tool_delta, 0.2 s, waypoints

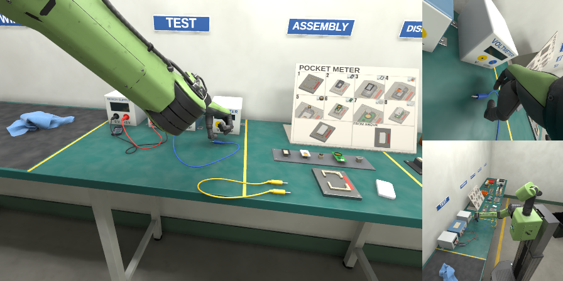R 46 338 721, 24 94 -23, 76 -3 64, 17, tips 17 25 106, 17 69 108, 6 43 75, -10 40 66. Base. Camera 367, 1 44 90, 100 -3 0

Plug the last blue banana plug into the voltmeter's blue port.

R501500501500500500501t500499500i500500500m500500500r500500500 B500500500
